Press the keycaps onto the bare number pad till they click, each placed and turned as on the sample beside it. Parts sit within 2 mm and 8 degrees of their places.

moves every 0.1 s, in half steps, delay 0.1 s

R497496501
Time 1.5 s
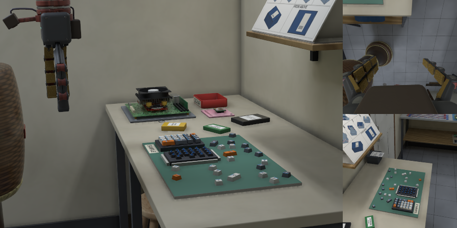C513 R441553513500600500527500404132e391407563

B503499500
B511498500
R499498502 B521495500
B529493500
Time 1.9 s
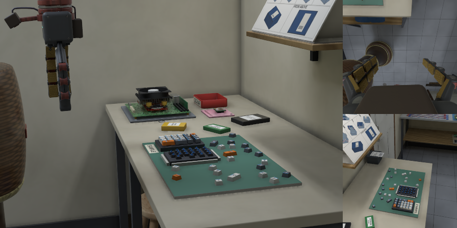C513 R445552513500600500527500404132e395407563

B534492500
B536492500
B534493500
B527494500
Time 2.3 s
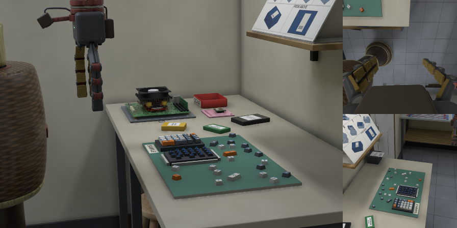C513 R459553514500600500527500404132e406407564

B517496500
hold
hold
hold
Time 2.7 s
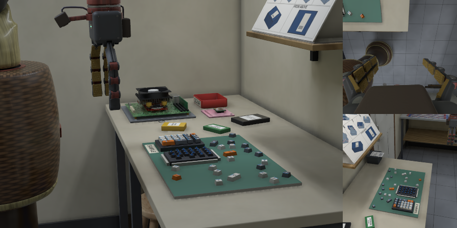C513 R464553514500600500527500404132e413407564

hold
hold
hold
hold
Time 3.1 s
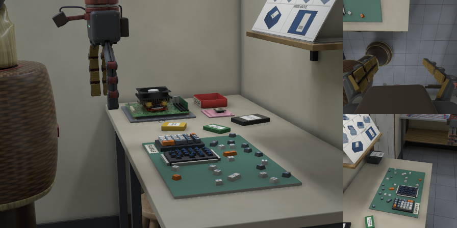C513 R464553514500600500527500404132e414407564

hold
R499496510500510500460
R506498519500522500460
R516502535500540500460
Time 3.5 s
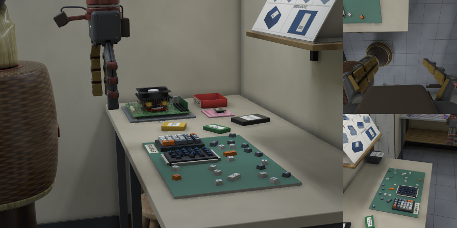C513 R465553515500600500522500403132e414407565

R522508548500556500500
R527518562500572500500
R532528574501586498500
R536536582501596498500
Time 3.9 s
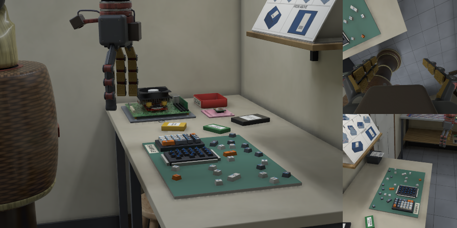C513 R471557527499600500471500404130e418408569

R539542585501602498460
R538546587501604498460
R538550587501604498460
R538552587501604498460
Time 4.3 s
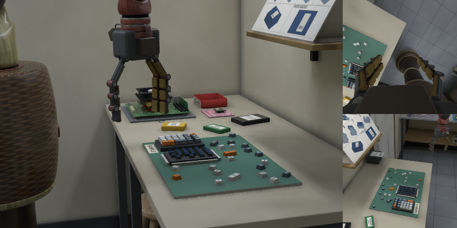C513 R479567545499600500414499449098e427412574

R540554588501606496460
R538558587501606496460
R539560585501604498460
R536560582501598498460
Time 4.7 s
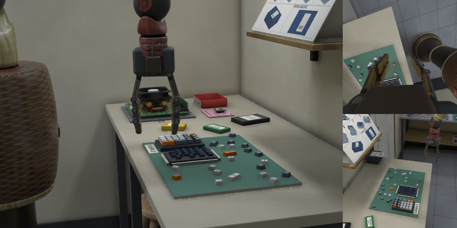C513 R487577560500600499401500512065e436417579

R532560574501588498464
R526556562503574497500
R520550547503558497500
R511544531501538498500
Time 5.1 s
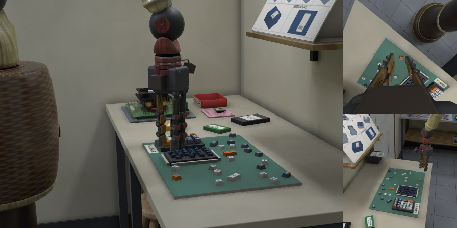C513 R494591575500600500427500568025e449428586

R505536516501520498500
R502526507501508498500
R499516502
R498506499
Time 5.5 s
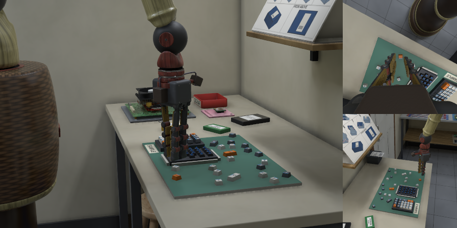C513 R495598577500600500434500575025e453433586

hold
R497498501
hold
hold
hold
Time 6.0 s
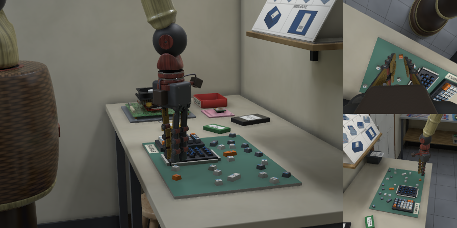C513 R495598577500600500434500575025e453434586

hold
hold
R495494502
R495492502
R495494502
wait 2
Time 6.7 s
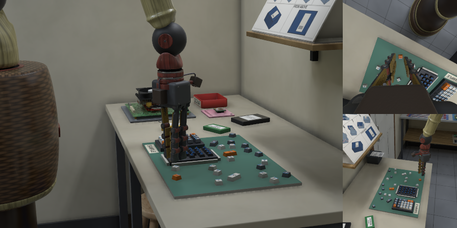C513 R495598577500600500434500575025e453433586

R499502502
R501508504
R501516509500502500500
R503524510
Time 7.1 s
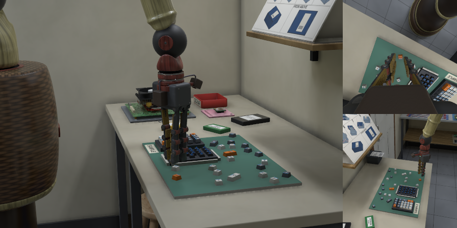C513 R495599577500600500434500575025e453434586

R503530510
R504532508
R501530504
R499526504
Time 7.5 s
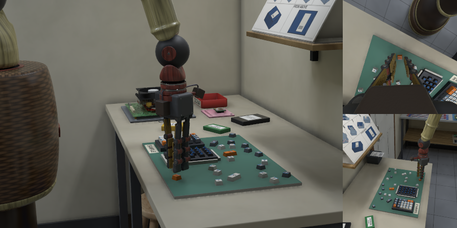C513 R496606579500600500434500575025e457439587

R497518503
R499510502
R497504501
hold
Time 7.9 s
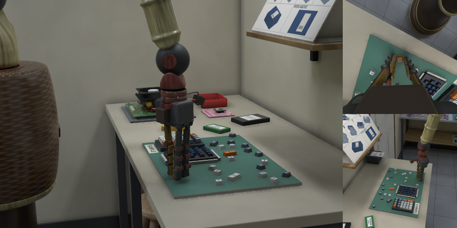C513 R496610579500600500434500575025e459444586

hold
hold
hold
R497498501500500500489
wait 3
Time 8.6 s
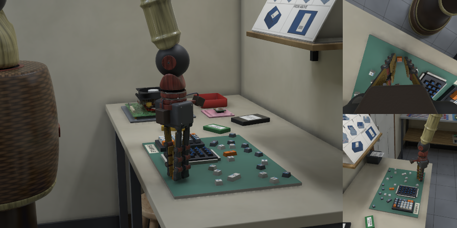C513 R496611579500600500434500575025e460444586

hold
hold
hold
hold
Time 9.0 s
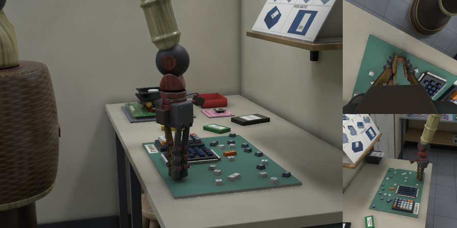C513 R496611579500600500434500575015e460444586

R499492502
R500480506500498500500
R504466518498486499500
R512456538498470499500
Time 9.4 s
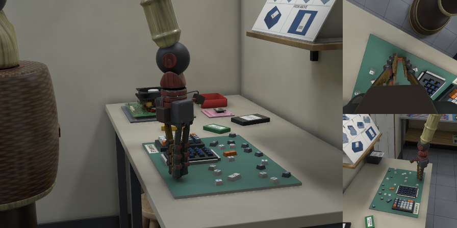C513 R497609580500600500433500575015e459443587

R524456559500450500500
R529468577500434500500
R534482587500418500500
R536492593499406502500
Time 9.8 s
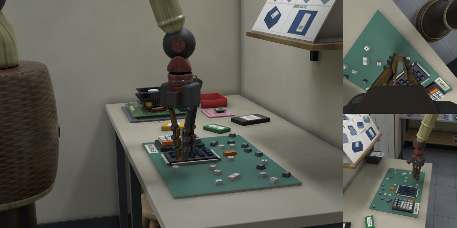C513 R502602593501600499410501544015e457437595

R537494595501394503500
R536496593502388501500
R532498587502384501500
R529498577502382501500
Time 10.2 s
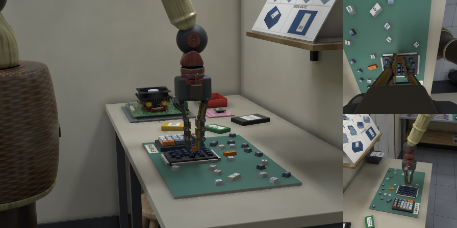C513 R510601612500600499405499470015e460439608

R525498568502382501500
R523496556503386499500
R517498544502394501500
R512498532502404501500
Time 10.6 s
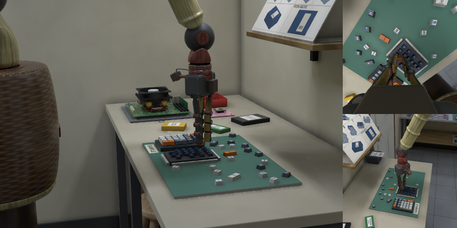C513 R515601626500600499465499406015e462442618

R507500522502416501500
R504502514501430498500
R502504507501450498500
R499504502500470500500
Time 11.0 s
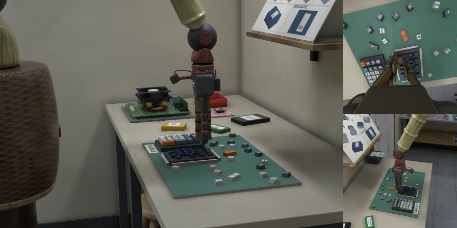C513 R517602630500600499512499401015e462443620

R499502497500486500500
hold
hold
hold
hold
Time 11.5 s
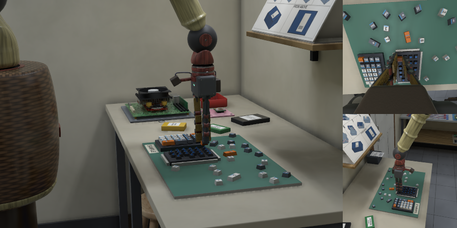C513 R517603630500600499521499402015e463444620

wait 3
R499496497
hold
hold
R499498497
hold
hold
R498498499500498500500
R500502500
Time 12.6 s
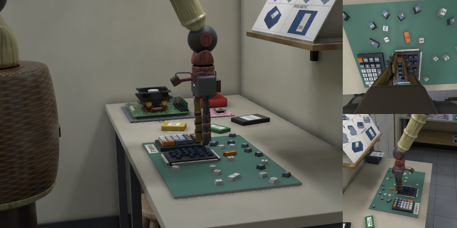C513 R517603630500600499521499402015e463444620

R500508500
R498510499
R498508499
R498504499
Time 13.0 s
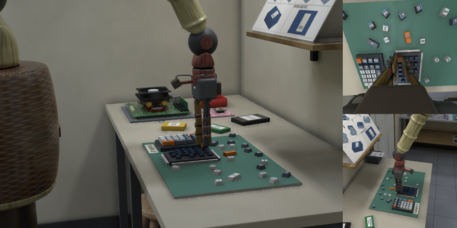C513 R517605630500600499522499402015e464446620

hold
hold
hold
R499498497502500501505
hold
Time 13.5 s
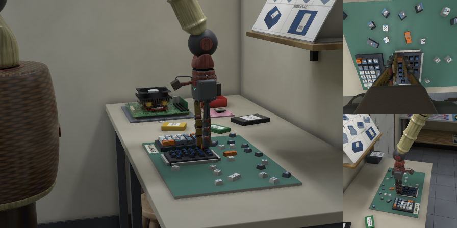C513 R517606630500600500522500402015e464446620

hold
R498496499
hold
hold
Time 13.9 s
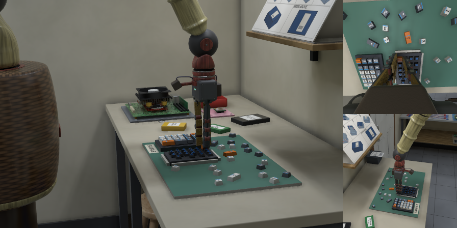C513 R517606630500600500522500402020e464447620

R498494499
R498488499
R498486499
hold
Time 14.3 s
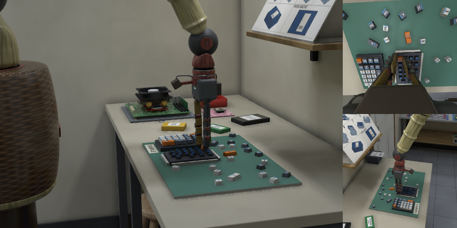C513 R517605630500600500522500402020e464446620

hold
R499496497
hold
hold
R498496499500500500480
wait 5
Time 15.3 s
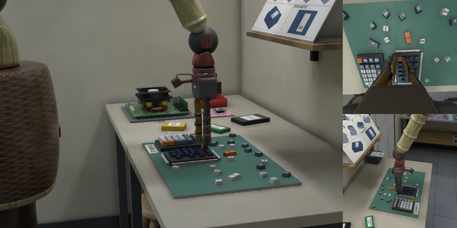C513 R517604630500600500522500402020e463445620

hold
hold
hold
hold
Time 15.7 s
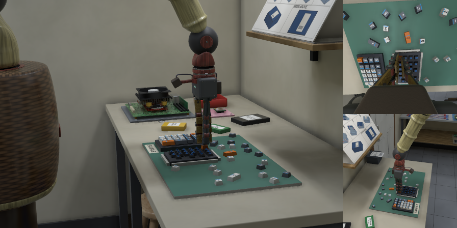C513 R517604630500600500522500402000e463445620

R498498499
R498502499
R496508499
R497516497
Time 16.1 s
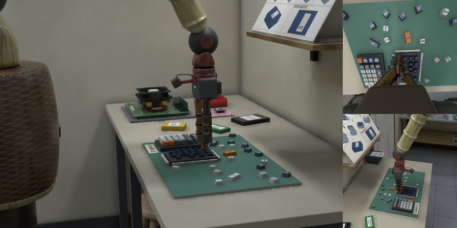C513 R517605630500600500522500402000e464446620

R499520497
R499522497
R499526497
R499526497
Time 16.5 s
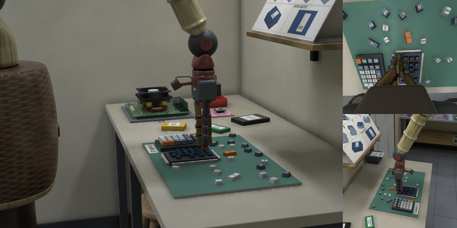C513 R517606630500600500522500402000e465447620

hold
hold
R499514497501500498518
R499502497
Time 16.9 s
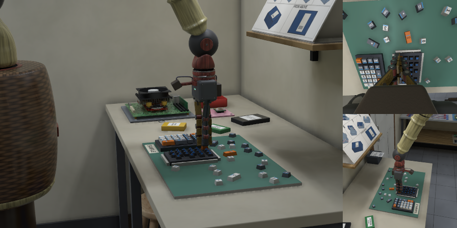C513 R517606630499600500522500402000e465448620

R499486497
R503472499499502497500
R522472510499514497500
R547480524501532498500
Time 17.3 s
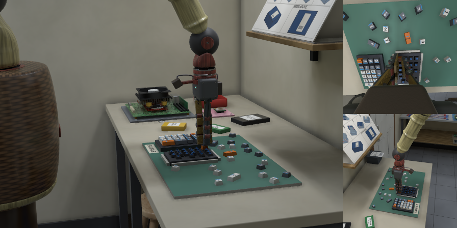C513 R518603630500600500520500402018e463445620

R581492540501552496500
R601500551501570496500
R603504552504578495500
R588506545504574495500
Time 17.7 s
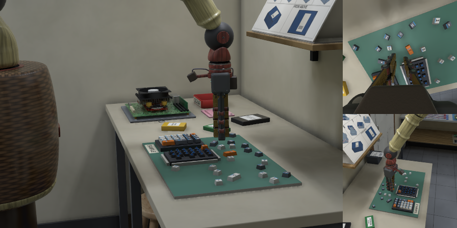C513 R533602638501600500488500401024e468451624

R562510529504556495500
R538512517504536495500
R516512508501518496500
R506508502
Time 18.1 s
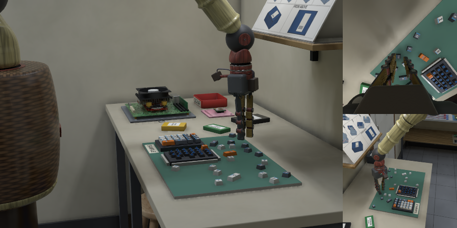C513 R547605645504600501449502414024e472460627

R498504499
hold
hold
hold
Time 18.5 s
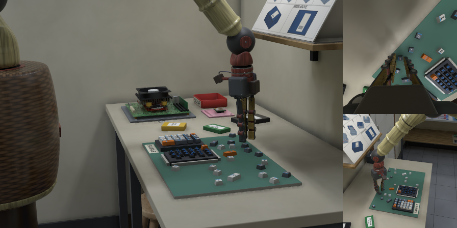C513 R548607646504600500447503416024e473462628

hold
R499500497
R496506499
R496510499
R496514499
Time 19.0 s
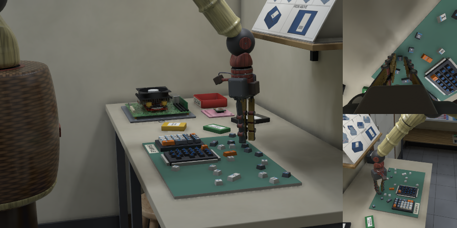C513 R548608646504600500447503415024e473463628

R499512497
R499508497
hold
hold
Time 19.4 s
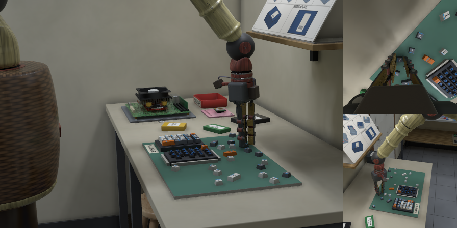C513 R548611645504600500447503415024e474465628

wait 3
R498498499502500501489
R498496499
R496496499500500500500
hold
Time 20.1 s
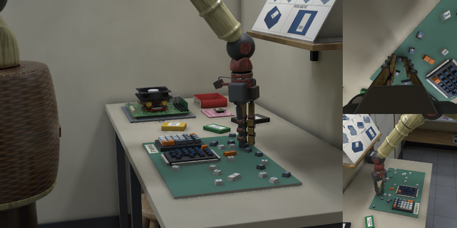C513 R548611646504600501447503416024e474465628

hold
hold
hold
R499496497
R499490497500498500500
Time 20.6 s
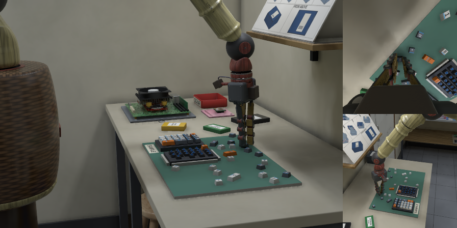C513 R547611646504600501447503415015e474465628

R495480496500496500500
R487466489500484500500
R471456480500468500500
R455456470497446501500
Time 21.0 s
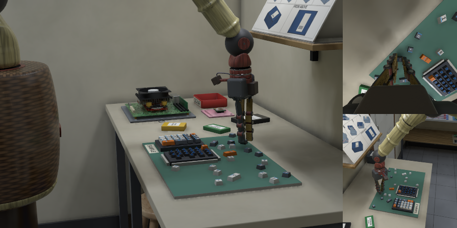C513 R546607644504600501453503412015e473462627

R445466462497428501500
R438482458496412501500
R437492455495400502500
R438496458495388502500
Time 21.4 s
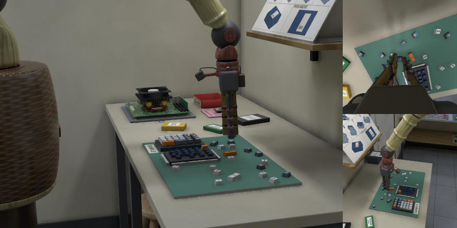C513 R535601637504600501505501400015e468451623

R444496460497382503500
R447498463497382503500
R453496469497384503500
R462498476497388503500
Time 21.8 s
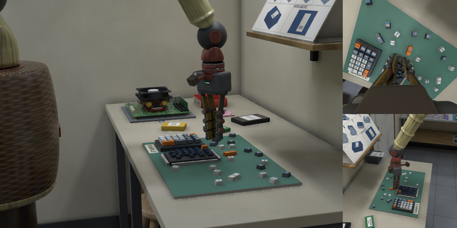C513 R522601628502600501583499444015e463445618

R473498480497396501500
R480500485497410501500
R486502491499426502500
R492504497499446502500
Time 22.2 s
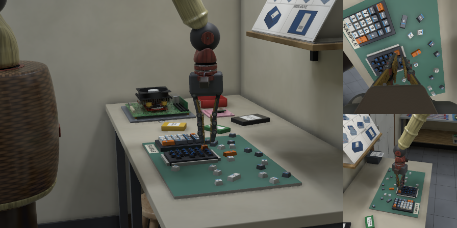C513 R518601625500600500600500506015e462443617

R494504498499466502500
R496502499500484500500
R498498499500494500500
hold
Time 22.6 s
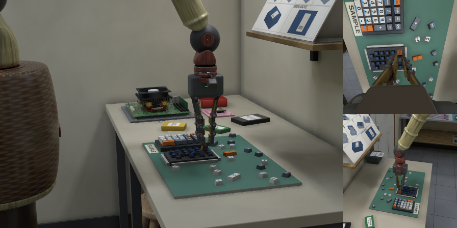C513 R518603625500600500598500521015e463444617

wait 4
R499498497
hold
R499500497
R499504497
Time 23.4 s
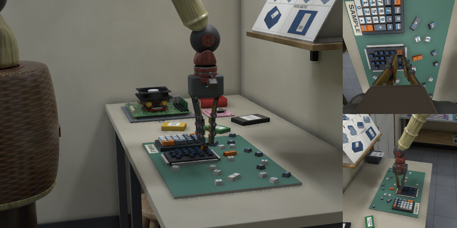C513 R518603625500600500598501522015e463445617

R499508497
R499510497
R498506499
R498502499
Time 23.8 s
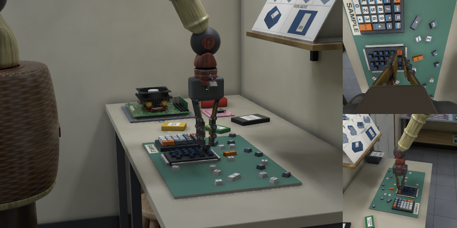C513 R518605625499600500598501522015e464446617

hold
hold
hold
R498496499501500498505
hold
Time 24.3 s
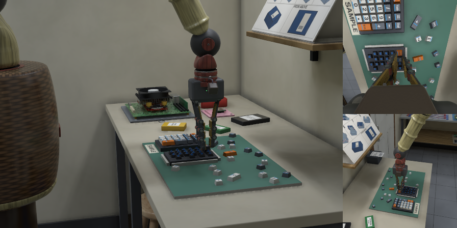C513 R518605625500600500598500522015e464446617

R498496499500500500500
hold
hold
hold
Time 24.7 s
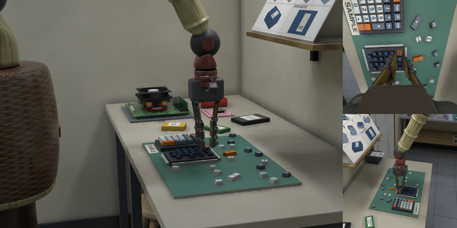C513 R518605625500600500598500522020e464446617

hold
R496492499
R498490499
R498490499
hold
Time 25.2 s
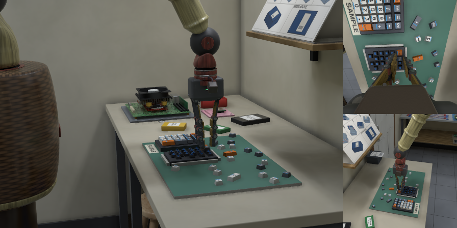C513 R518604625500600500598500522020e464446617

hold
hold
R499498497500500500480
Re511502504
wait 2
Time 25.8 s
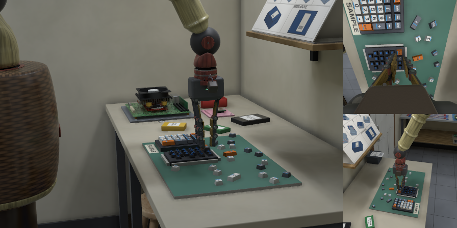C513 R518604625500600500598500522017e464445617

hold
hold
hold
hold
